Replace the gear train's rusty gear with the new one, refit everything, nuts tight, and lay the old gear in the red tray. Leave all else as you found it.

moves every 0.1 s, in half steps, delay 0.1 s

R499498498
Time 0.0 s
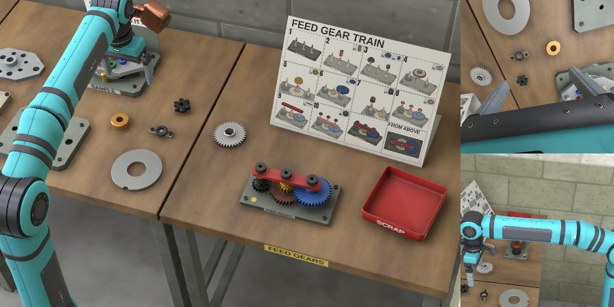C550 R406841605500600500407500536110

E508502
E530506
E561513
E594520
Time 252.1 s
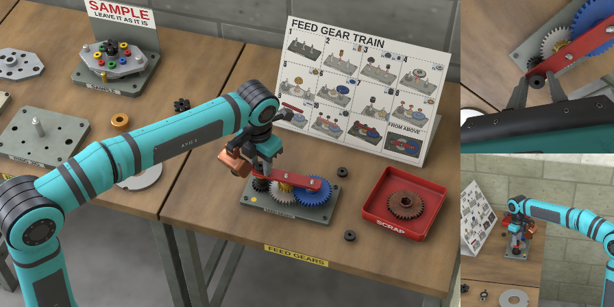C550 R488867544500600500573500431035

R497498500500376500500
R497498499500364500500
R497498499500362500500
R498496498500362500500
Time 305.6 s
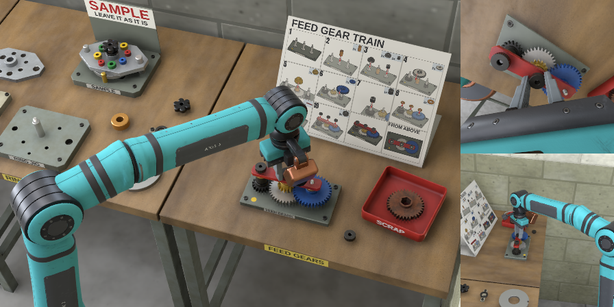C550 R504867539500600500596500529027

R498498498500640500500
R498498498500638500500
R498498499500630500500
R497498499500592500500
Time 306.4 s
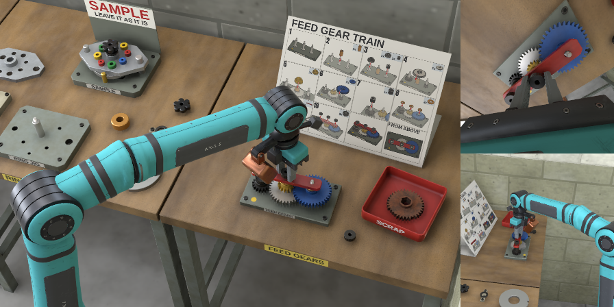C550 R504867539500600500566500425027

R497498497500500500510
R497496497500500500508
hold
hold
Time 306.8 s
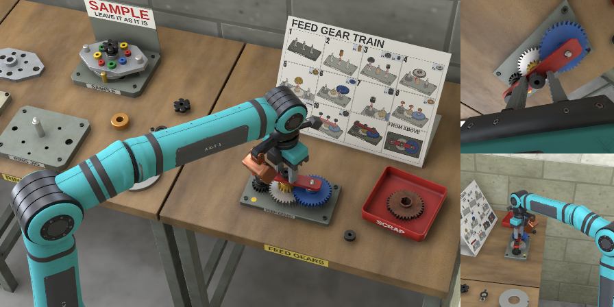C550 R503867538500600500566500425035

R499498499500492500500
R499498499500454500500
R497498500500410500500
R497496500500378500500
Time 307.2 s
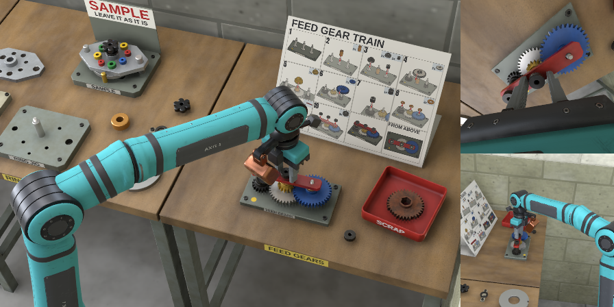C550 R504867538500600500576500435035

R497496500500364500500
R497496499500362500500
R498498498500362500500
R498498498500362500500
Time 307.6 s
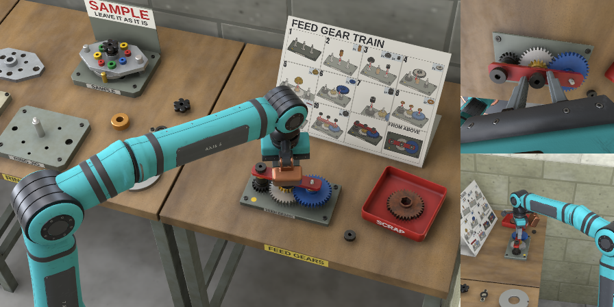C550 R504867538500600500599500510035

R496498499500360500500
R496496498500360500500
R496496499501362498500
R499496499501362499500
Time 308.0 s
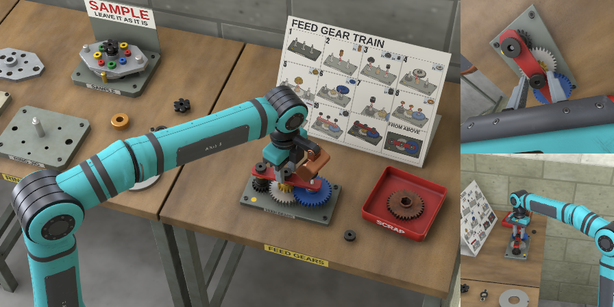C550 R503867538500600499559501581035

R499498498502362499500
R497498499500362500500
R498498498500362500500
R496496500500362500500
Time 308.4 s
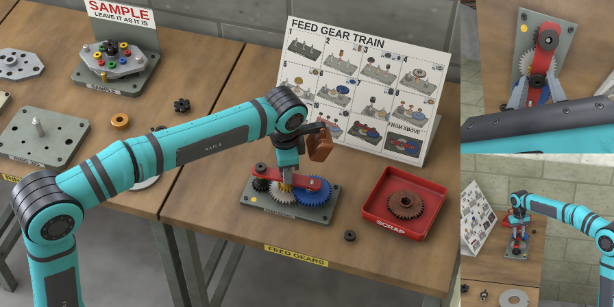C550 R504867538500600500479500598035

R498496499500362500500
R498496499502362501500
R499498499501362501500
R499498498500362500500
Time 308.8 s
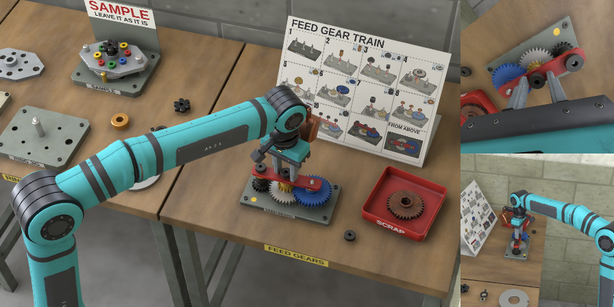C550 R504867538500600500414500550035

R497498499500362500500
R498496498500360500500
R498496498500360500500
R498496500500362500500
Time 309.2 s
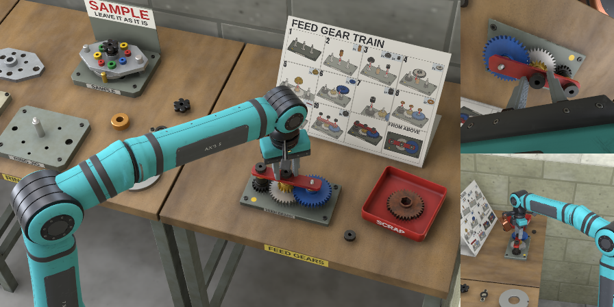C550 R504867538500600500405500469035

R496498498500362500500
R497498500500362500500
R499498499500362500500
R497496499500362500500
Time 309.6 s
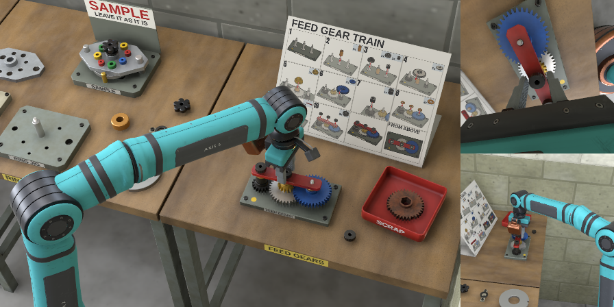C550 R503867538500600500459500409035

R497496499500370500500
R498496498500408500500
R498498500500452500500
R498498500
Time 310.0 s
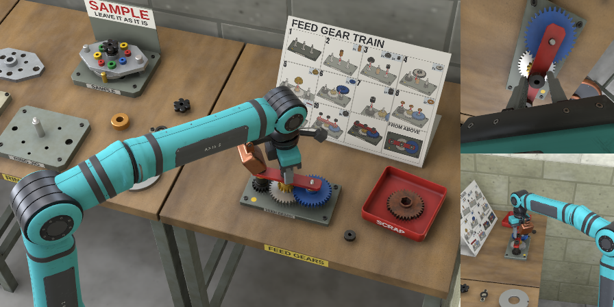C550 R504867538500600501527500404035

R496498499498498499489
hold
R498496499500500500500
hold
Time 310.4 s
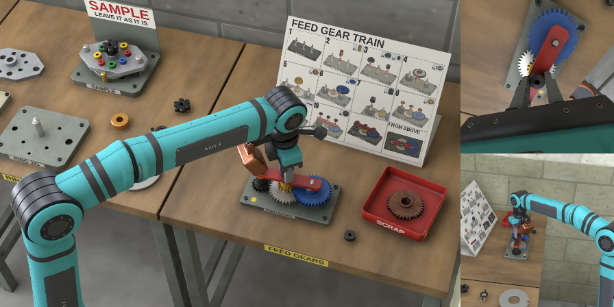C550 R503867538500600500530500405027

R498496499500508500500
R498496499500548500495
R498496499500592500500
R498496498500624500500
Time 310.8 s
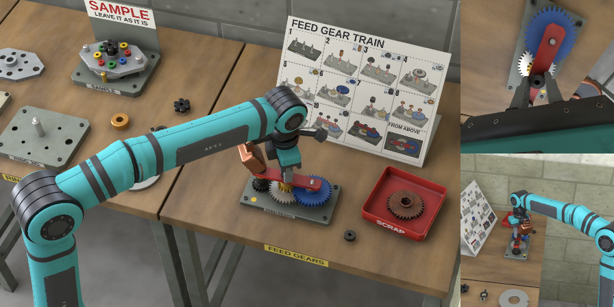C550 R503867538500600500515500401027

R498496498500634500500
R498498498500636500500
R497498499500638500500
R499498498500638500500
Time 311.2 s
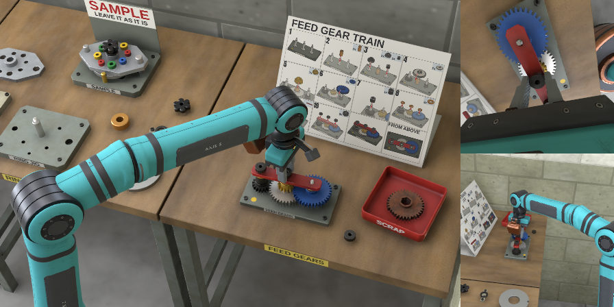C550 R503867539500600500440500420027

R497498497500640500500
R497498498500638500500
R497498497500638500500
R496498497500638500500
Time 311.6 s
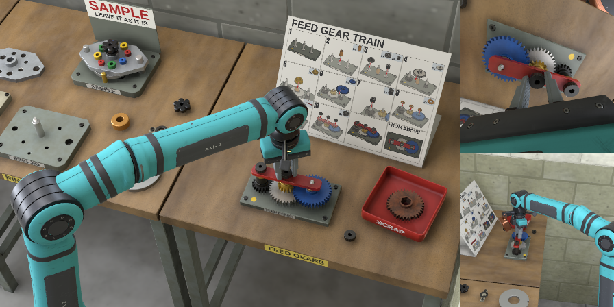C550 R504867539500600500400500492027

R498498498498638500500
R498498499498640500500
R496498497500640500500
R498498497499638498500
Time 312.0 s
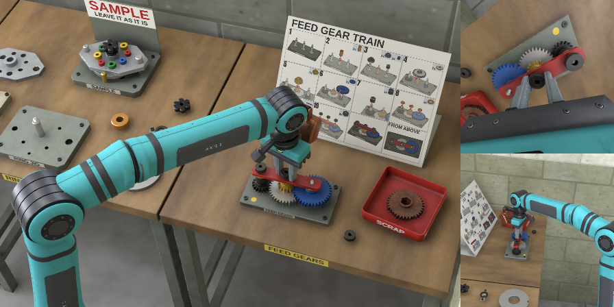C550 R504867539499600500427500569027

R497498497498638499500
R496498498498638499500
R497498497500638500500
R496498498498638500500
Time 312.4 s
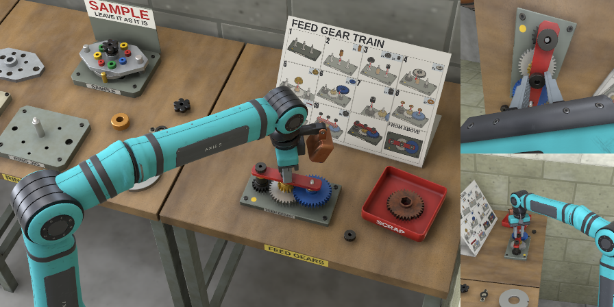C550 R504867539500600500502500600027

R498498498498638500500
R497498499498638501500
R496498498498638501500
R496498498500640500500
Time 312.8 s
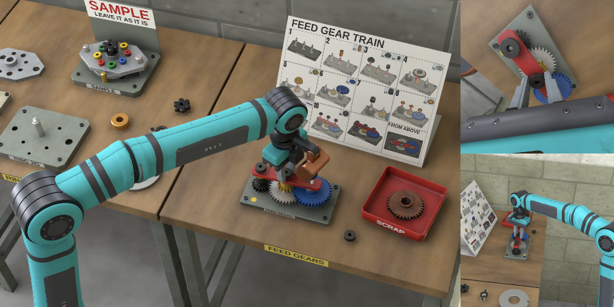C550 R504867538500600500576500566027

R497498498500640500500
R496498498500638500500
R496498499500638500500
R498498498500638500500
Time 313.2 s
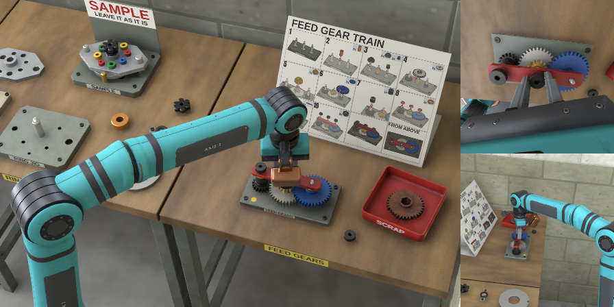C550 R504867538500600500599500488027

R498498499500632500500
R497498499500592500500
R497498500500548500500
hold
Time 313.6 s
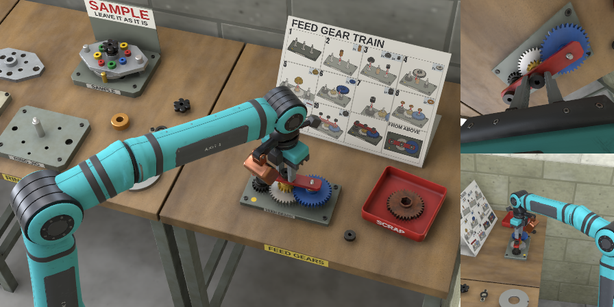C550 R503867538500600500568500427027

hold
hold
R498498499500500500510
R498496499500500500508
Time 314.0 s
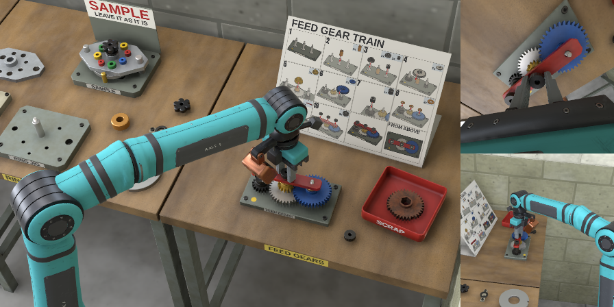C550 R503867538500600500566500425029

R497496497500492500500
R497496497500454500500
R497496497500408500500
R499498499500376500500
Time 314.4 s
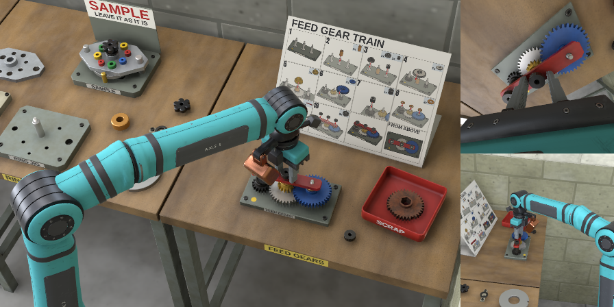C550 R503867538500600500576500435035

R497498500500364500500
R497498499500362500500
R496496501500362500500
R498496500500362500500
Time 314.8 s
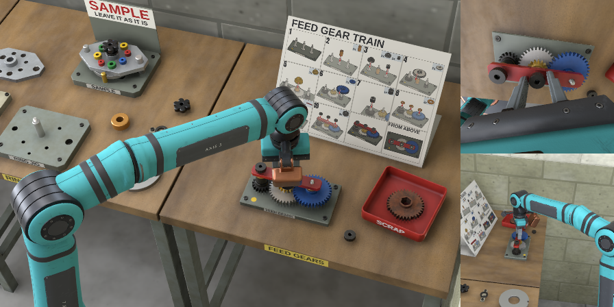C550 R504867538500600500599500510035

R498496500500362500500
R498496499500362500500
R497496498501362498500
R496498498501362499500
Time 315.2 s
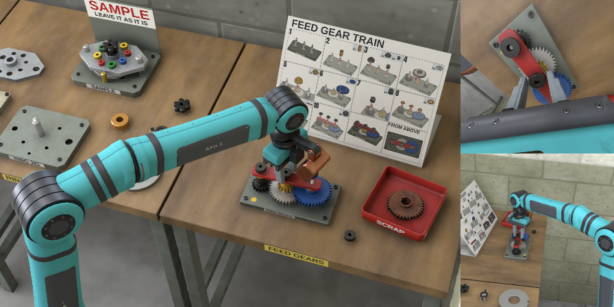C550 R504867539500600499559501581035

R496498498502362499500
R497498499500362500500
R498496498500362500500
R498496500500362500500
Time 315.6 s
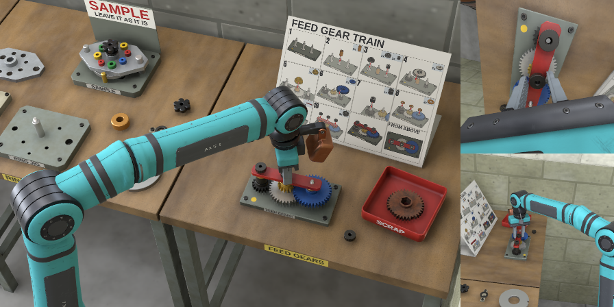C550 R503867538500600500480500598035

R498496499502360501500
R498498499502360501500
R499498499500362500500
R499498498500362500500
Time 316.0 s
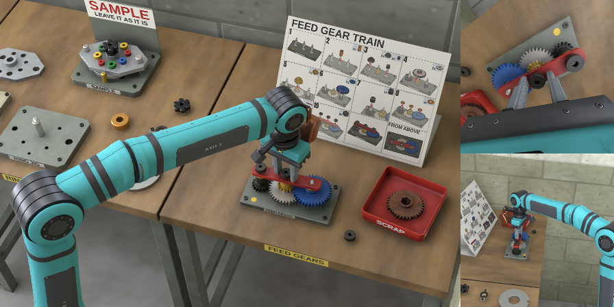C550 R504867538500600500413500550035

R497496499500362500500
R498496498500362500500
R498496498500362500500
R498498500500362500500
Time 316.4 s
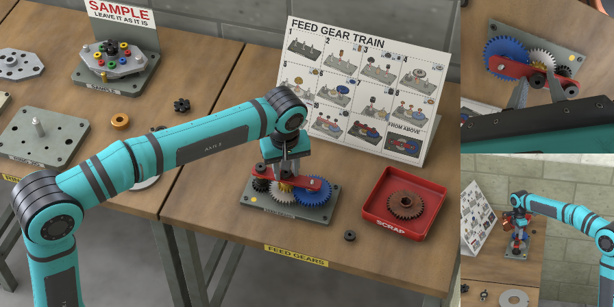C550 R504867538500600500405500469035

R498498499500362500500
R498498499500362500500
R496496498500362500500
R497496499500362500500
